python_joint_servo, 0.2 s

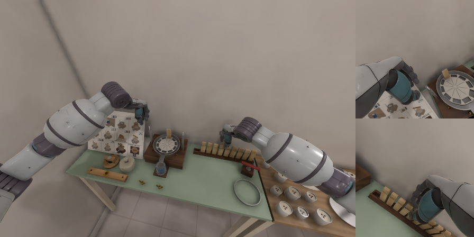R joints 57 50 -53 112 33 -74 54, 696 -218 156, 1 2 -100, 100 -2 1, 25, tips 21 35 153, 34 80 155, 9 81 154. L joints 56 50 -35 113 45 -81 35, 705 270 281, 2 0 -100, -99 11 -2, 19, tips 21 -38 153, 33 -77 154, 9 -78 154. Torso joints 534. Base. Head 6 38. Camera 158 9 743, 78 8 -62, 11 -99 0
right.servo_j([0.987, 0.865, -0.922, 1.947, 0.570, -1.285, 0.943])
right.gripper.move(0.025)
right.move_thumb(0.021, 0.035, 0.153)
right.move_index(0.034, 0.080, 0.155)
right.move_middle(0.009, 0.081, 0.154)
left.servo_j([0.981, 0.880, -0.615, 1.976, 0.784, -1.418, 0.613])
left.gripper.move(0.019)
left.move_thumb(0.021, -0.038, 0.153)
left.move_index(0.033, -0.077, 0.154)
left.move_middle(0.009, -0.078, 0.154)
torso.move(0.534)
base.move(0.000, 0.000, 0.000)
head.move(0.106, 0.667)

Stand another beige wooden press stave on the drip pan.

right.servo_j([0.978, 0.815, -0.930, 1.898, 0.475, -1.321, 1.021])
left.servo_j([0.910, 0.988, -0.554, 1.987, 0.863, -1.356, 0.570])
left.gripper.move(0.020)
left.move_middle(0.009, -0.079, 0.154)
